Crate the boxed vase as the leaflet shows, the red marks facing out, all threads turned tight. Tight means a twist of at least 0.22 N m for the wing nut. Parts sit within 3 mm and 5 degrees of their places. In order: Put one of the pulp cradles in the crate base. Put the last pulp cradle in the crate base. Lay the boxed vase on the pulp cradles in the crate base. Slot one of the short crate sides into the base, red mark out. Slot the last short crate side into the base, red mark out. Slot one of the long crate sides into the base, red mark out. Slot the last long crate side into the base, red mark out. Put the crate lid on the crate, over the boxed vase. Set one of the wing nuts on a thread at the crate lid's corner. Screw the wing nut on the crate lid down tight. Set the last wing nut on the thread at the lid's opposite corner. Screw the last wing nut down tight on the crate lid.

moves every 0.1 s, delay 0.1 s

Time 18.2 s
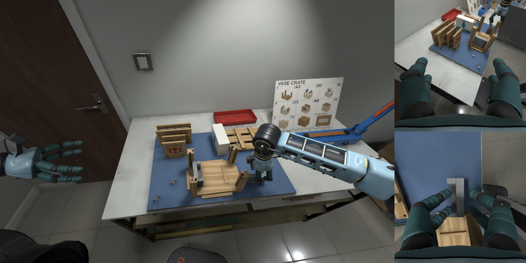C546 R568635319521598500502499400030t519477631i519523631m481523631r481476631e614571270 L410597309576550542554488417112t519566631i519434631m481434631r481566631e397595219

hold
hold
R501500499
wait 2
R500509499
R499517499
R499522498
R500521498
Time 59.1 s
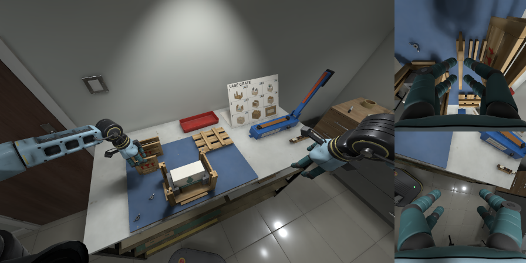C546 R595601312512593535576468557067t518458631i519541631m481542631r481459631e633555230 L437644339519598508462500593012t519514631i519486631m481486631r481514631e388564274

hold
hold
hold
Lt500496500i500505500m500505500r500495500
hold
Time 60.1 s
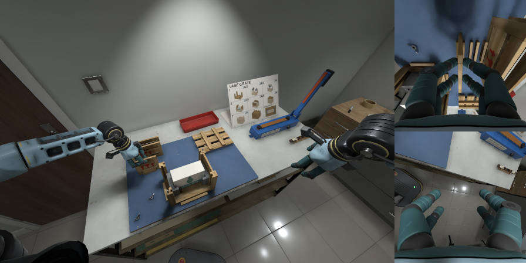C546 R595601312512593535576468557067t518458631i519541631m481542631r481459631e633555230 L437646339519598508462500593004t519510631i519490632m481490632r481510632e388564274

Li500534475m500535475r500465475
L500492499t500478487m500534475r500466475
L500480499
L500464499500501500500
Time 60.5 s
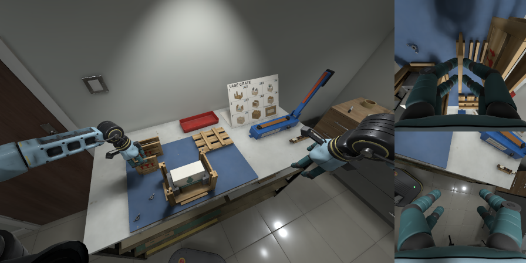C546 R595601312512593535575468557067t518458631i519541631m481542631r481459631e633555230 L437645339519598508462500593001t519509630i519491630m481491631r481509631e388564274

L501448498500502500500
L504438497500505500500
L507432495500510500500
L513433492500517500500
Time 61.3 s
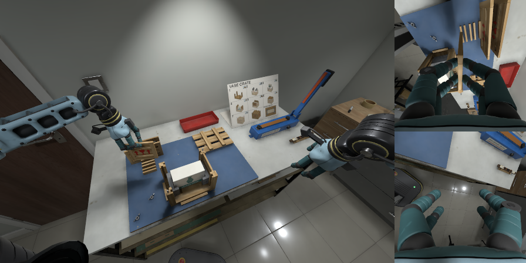C546 R595601312512593535575468557067t518458631i519541631m481542631r481459631e633555230 L443609336520598503489499599001t519509630i519491630m481491631r481509631e386557272

L530486480499542499500e511497519
L530493481500542499500e513497520
L530498481500542500500
L529500481500541500500
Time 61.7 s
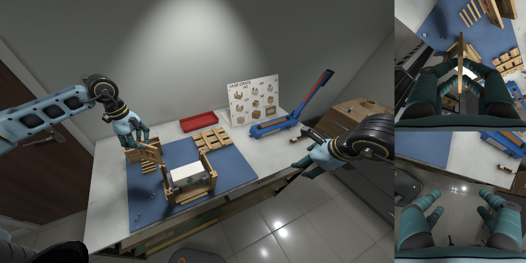C546 R595601312512593535575468557067t518458631i519541631m481542631r481459631e633555230 L453603329519598492538500593001t519509630i519491630m481491631r481509631e390556278

L529502480500541500500
L528504481500539500500
L526506482500536500500
L521509486500529500500
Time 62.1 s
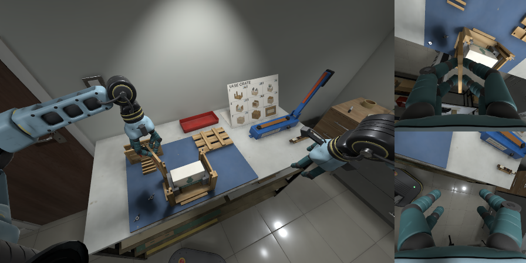C546 R595601312512593535576468557067t518458631i519541631m481542631r481459631e633555230 L463603323513598484577500564001t519509630i519491630m481491631r481509631e395557285

L515512489500521499500
L508513493500512499500
L503509496
hold
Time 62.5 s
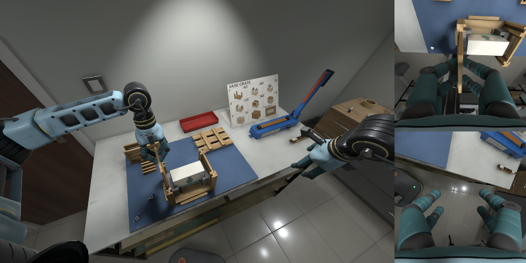C546 R595601312512593535576468557067t518458631i519541631m481542631r481459631e633555230 L469607319508598481592500540001t519509630i519491630m481491631r481509631e399558290

hold
L499500499
hold
Lt500479488
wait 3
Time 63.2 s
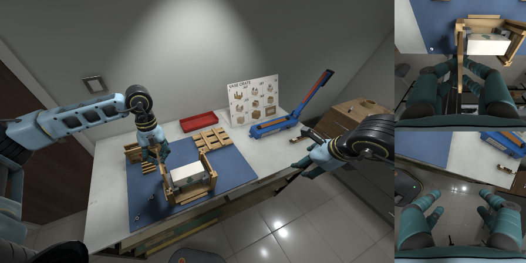C546 R595601312512593535576468557067t518458631i519541631m481542631r481459631e633555230 L469608319508598481592500539001t519509630i519491630m481491631r481509631e399559290

hold
L499500498
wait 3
L499501499499500501500
L498503498
L498505498499500502500
L499506498
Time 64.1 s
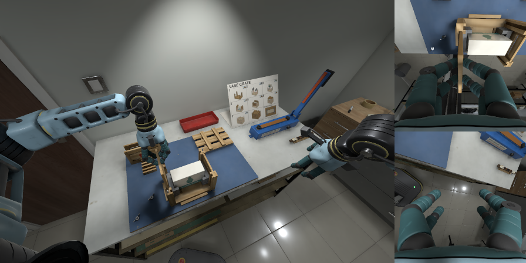C546 R595601312512593535576468557067t518458631i519541631m481542631r481459631e633555230 L469609319507598480592501539001t519509630i519491630m481491631r481509631e399559290

L499506499
L500507499
L499506499
L499504498
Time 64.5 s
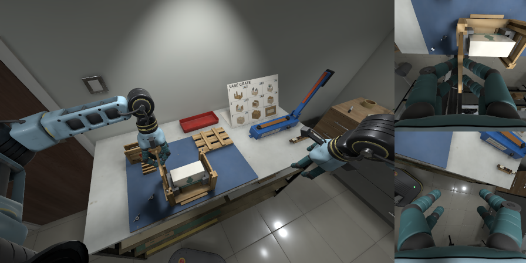C546 R595601312512593535576468557067t518458631i519541631m481542631r481459631e633555230 L469611319506598480592502539001t519509630i519491630m481491631r481509631e400560290

L499502499
hold
hold
hold
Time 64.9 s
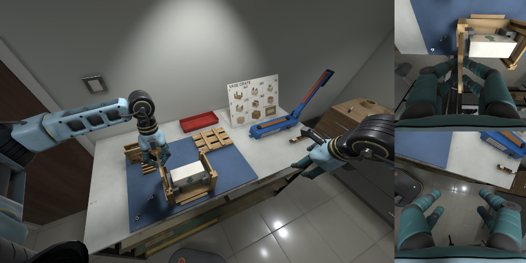C546 R595601312512593535576468557067t518458631i519541631m481542631r481459631e633555230 L469613319506598480592502538001t519509630i519491630m481491631r481509631e400560290

L500510499
L500521499
L499532499
L499537499e501508500
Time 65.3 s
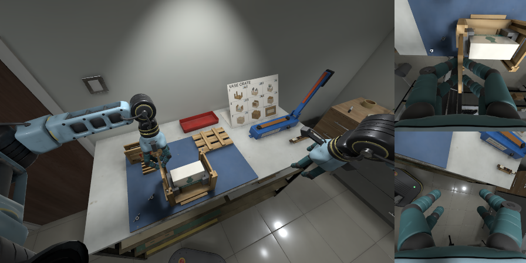C546 R595601312512593535576468557067t518458631i519541631m481542631r481459631e633555230 L469617319506598480592502539001t519509630i519491630m481491631r481509631e400561290

L499539499t500480489m500535474e503510501
L499540498
L499538498
L499535498
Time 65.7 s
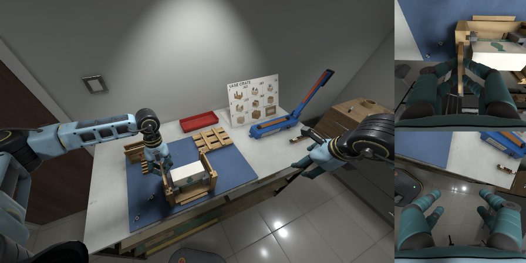C546 R595601312512593535576468557067t518458631i519541631m481542631r481459631e633555230 L469630319506598479592503539001t519509630i519492630m481491631r481509631e401565290

L499528499
L499521499
L499512499
hold
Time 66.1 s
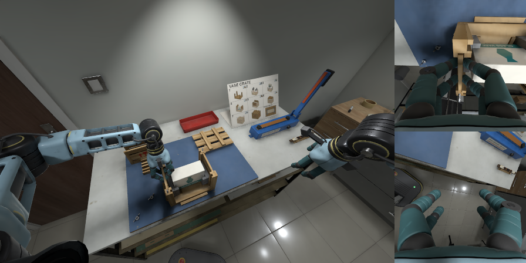C546 R595601312512593535576468557067t518458631i519541631m481542631r481459631e633555230 L468640318506598479592502538001t519509630i519492630m481491631r481509631e402569290

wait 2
Lt500484492i500526483m500528482r500473482
L500499499t500495498i500510496m500510496r500490496
Lt500501500i500499500m500499500r500501500
L500498499t500503500i500497500m500497500r500503500
hold
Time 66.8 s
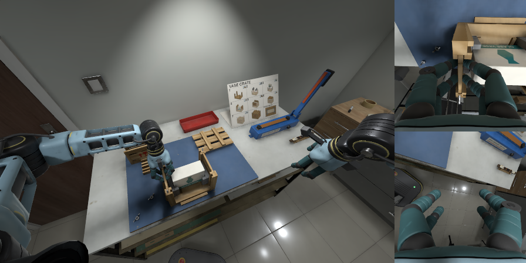C546 R595601312512593535576468557067t518458631i519541631m481542631r481459631e633555230 L469640319506598480592502539005t519511630i519490631m481490631r481511631e402569290

L499496499
L499489499
L499479500500501500500t500499500
L495471505500507500500t500500501i500498500m500498500r500502500
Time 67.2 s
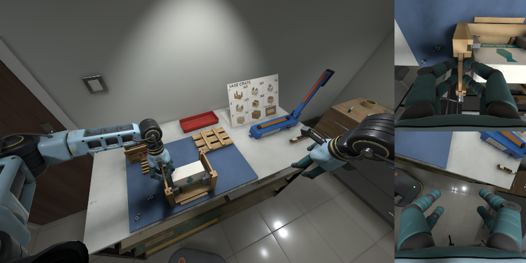C546 R595601312512593535576468557067t518458631i519541631m481542631r481459631e633555230 L469638319506598480592502539008t519512630i519488630m481488631r481512631e402569290

L491468513500515500500t500501501
L485476523500525500500m500498500
L480487531500533500500t500502500i500498500
L477497536500538500500m500499500r500501500
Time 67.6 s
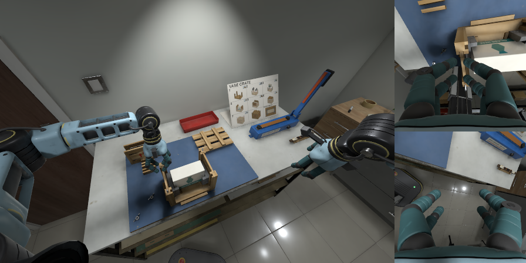C546 R595601312512593535576468557067t518458631i519541631m481542631r481459631e633555230 L465629324502598479598502520010t519513631i519487631m481486631r481514631e402565291

L475502537500540500500t500501500
L475505537500540500500
L475506537501540500500
L475507537501540500500
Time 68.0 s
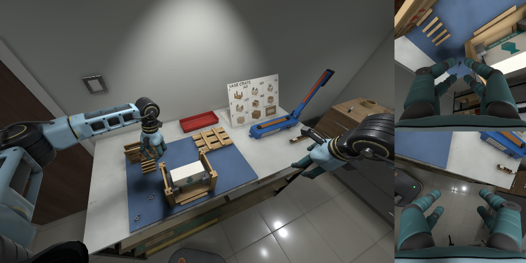C546 R595601312512593535576468557067t518458631i519541631m481542631r481459631e633555230 L457629337493598479596501474013t519514631i519485631m481486631r481515631e406565294

L475507537501541500500
L475508537501541500500
L475509537501540500500
L477511535501538500500
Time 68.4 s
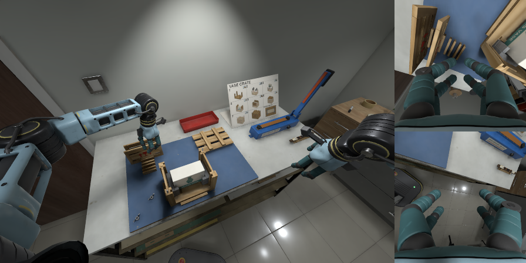C546 R595601312512593535576468557067t518458631i519541631m481542631r481459631e633555230 L447632351485598485570500428013t519514631i519485631m481486631r481515631e411565298

L479512531501534500500
L483514524501526500500
L488515516501519500500
L493512509
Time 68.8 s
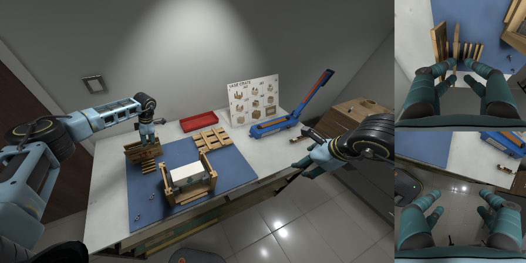C546 R595601312512593535576468557067t518458631i519541631m481542631r481459631e633555230 L441636360481598490544499410013t519514631i519485631m481486631r481515631e414565300

L497507503501505500500
L499503500
hold
hold
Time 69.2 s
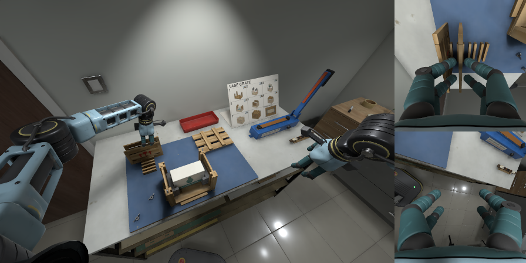C546 R595601312512593535576468557067t518458631i519541631m481542631r481459631e633555230 L440639362481598492538500407013t519514631i519485631m481486631r481515631e415567300

L500500499
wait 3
L500507498
L500514498
L500518498
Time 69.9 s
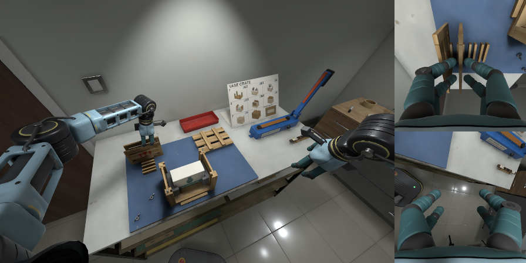C546 R595601312512593535576468557067t518458631i519541631m481542631r481459631e633555230 L440640362481598492538500407013t519514631i519485631m481486631r481515631e416568300

L499516499
L500511499
hold
hold
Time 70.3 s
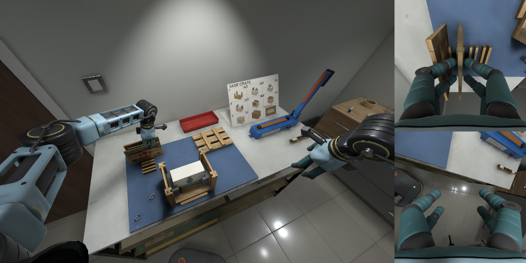C546 R595601312512593535576468557067t518458631i519541631m481542631r481459631e633555230 L440645362481598492538500407013t519514631i519485631m481486631r481515631e417569301

hold
Lt500496500i500504500m500504500r500495500
hold
Lt500496500m500504500
Lt500496500i500504500m500505500r500495500
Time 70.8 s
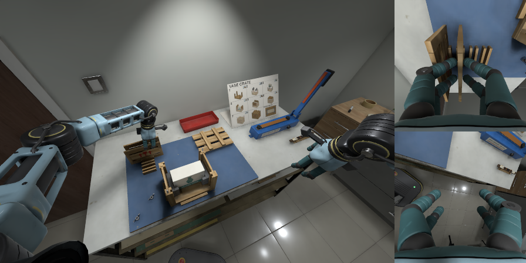C546 R595601312512593535576468557067t518458631i519541631m481542631r481459631e633555230 L440646362481598492538500407008t519512631i519488631m481488631r481512631e417570301

Lt501500500i500501500m500501500r500499500
Lt500491496i500514494m500515493r500485493
Lt500482490i500527484m500528483r500472483
Lt500476485i500535475m500535474r500464474
L499498499t500478486i500534476m500534475r500466475
L499487498i500533477m500534476
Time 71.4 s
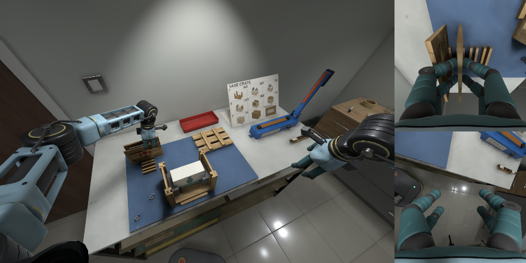C546 R595601312512593535576468557067t518458631i519541631m481542631r481459631e633555230 L440646362481598492538500407002t519508630i519491630m481491630r481509630e417570301

L500474498500499500500t500479488
L501457498500496500500e493479500
L504446496500491500500
L508441494500481500500
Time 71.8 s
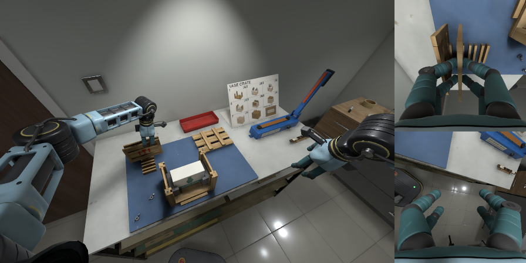C546 R595601312512593535576468557067t518458631i519541631m481542631r481459631e633555230 L441637362481598492540501408001t519508629i519491630m481491630r481508630e414564300

L512443491499471500500
L515452489499464500500
L516462488499461500500
L516471487499460500500
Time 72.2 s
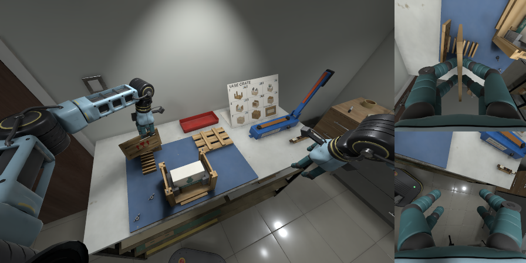C546 R595601312512593535576468557067t518458631i519541631m481542631r481459631e633555230 L444620360484598488563500423001t519508629i519491630m481491630r481508630e414559301

L516476487499459500500
L516480487499459500500
L516483487499460500500
L516486487500460500500
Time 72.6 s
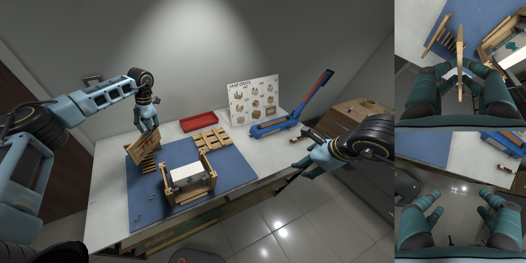C546 R595601312512593535576468557067t518458631i519541631m481542631r481459631e633555230 L450611355492598481592500461001t519508629i519491630m481491630r481508630e414557301

L516488487500460500500
L517490487500460500500
L516491487499460499500
L516492487499459499500
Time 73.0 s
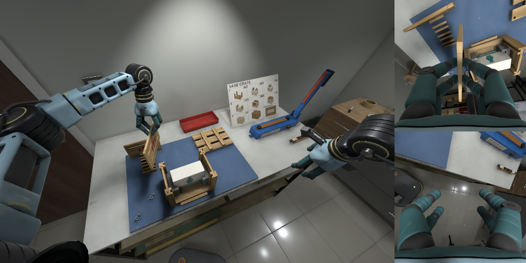C546 R595601312512593535576468557067t518458631i519541631m481542631r481459631e633555230 L456607351501598480600501507001t519508629i519491630m481491630r481508630e412557300

L516492487499459499500
L516493487500460500500
L516493487500460500500e491495495
L516494486500460500500e490495493
